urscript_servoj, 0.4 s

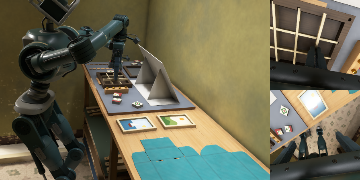R joints 117 35 -86 102 -64 103 -109, 398 -125 1175, 0 0 -100, 0 -100 0, 110. L joints 73 84 -83 122 -97 83 59, 345 367 925, 0 1 -100, 35 -94 0, 5. Torso joints 411. Base. Camera 508 -1411 1590, -1 92 -38, 100 5 8
servoj([2.0381, 0.6191, -1.5088, 1.7884, -1.1172, 1.8010, -1.9041]) # right
rq_move(0) # right
servoj([1.2712, 1.4718, -1.4441, 2.1371, -1.6957, 1.4418, 1.0304]) # left
rq_move(244) # left
set_torso([0.411])
set_base([0.000, 0.000, 0.0000])

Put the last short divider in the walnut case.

servoj([1.2493, 1.4667, -1.4573, 2.1288, -1.7162, 1.4139, 1.0309]) # left
rq_move(255) # left
set_base([0.000, 0.000, -0.0001])
